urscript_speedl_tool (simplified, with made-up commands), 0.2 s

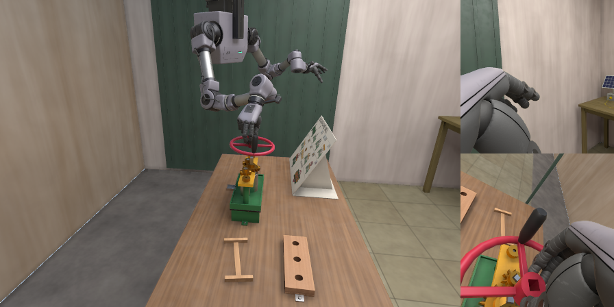R 84 340 1024, 0 100 0, -49 1 -87, 24, tips 15 27 124, 22 68 126, 5 65 125, -12 43 55, -28 40 51. L 604 179 1862, 76 65 6, -37 50 -78, 96, tips 15 12 123, 26 -105 124, 5 -106 125, -16 -106 122, -40 -102 103. Base. Camera 1429, 0 36 93, 100 0 0

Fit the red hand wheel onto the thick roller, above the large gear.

right: speedl(in_tool([0.003, 0.010, 0.100, 0.03, -0.02, 0.55]), a=5)
right: rq_move(230)
right: set_thumb([0.000, 0.000, 0.000])
right: set_index([0.000, 0.000, 0.000])
right: set_middle([0.000, 0.000, 0.000])
right: set_ring([0.000, 0.000, 0.000])
right: set_little([0.000, 0.000, 0.000])
left: speedl(in_tool([0.000, 0.000, 0.000, 0.00, 0.00, 0.00]), a=5)
left: rq_move(0)
left: set_thumb([0.000, 0.000, 0.000])
left: set_index([0.000, 0.000, 0.000])
left: set_middle([0.000, 0.000, 0.000])
left: set_ring([0.000, 0.000, 0.000])
left: set_little([0.000, 0.000, 0.000])
set_base([0.000, 0.000, 0.00])
